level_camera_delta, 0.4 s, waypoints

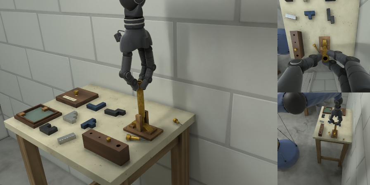R -22 325 821, 0 100 0, 71 0 70, 5, tips 0 -15 176, 15 18 177, -15 6 177. Camera 509, -3 40 92, 100 7 0

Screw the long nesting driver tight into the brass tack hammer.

R501500500500485500502t500498500i500502500m500502500
